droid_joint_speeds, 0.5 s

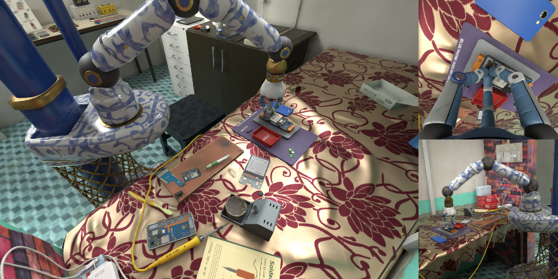R joints 3 54 9 74 -9 53 58, 635 23 52, 1 0 -100, 64 -77 1, 3, tips 0 -9 146, 8 4 147, -9 4 147. Torso joints 455. Base. Camera 385 -590 541, 0 71 -71, 100 -6 -6

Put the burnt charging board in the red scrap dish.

[0.01, -0.10, -0.06, 0.04, 0.08, 0.06, 0.19, 1.00, 0.000, 0.000, 0.000, 0.000, 0.000, 0.000, 0.000, 0.000, 0.000, 0.000, 0.000, 0.000, 0.000]
